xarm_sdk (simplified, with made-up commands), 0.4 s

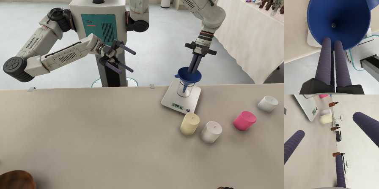R 435 166 164, 62 77 -14, -31 41 86, 116. L 453 491 137, 33 -23 -91, -10 -97 21, 11. Camera 1041 182 603, -68 7 -73, 6 100 3
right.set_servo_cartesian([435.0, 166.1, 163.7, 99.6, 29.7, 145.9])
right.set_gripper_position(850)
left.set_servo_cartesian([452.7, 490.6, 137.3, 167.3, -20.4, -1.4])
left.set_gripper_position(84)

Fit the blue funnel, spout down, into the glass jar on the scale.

right.set_servo_cartesian([434.9, 166.2, 163.9, 99.6, 29.7, 145.8])
left.set_servo_cartesian([453.2, 490.6, 133.8, 167.4, -20.2, -1.5])
left.set_gripper_position(0)
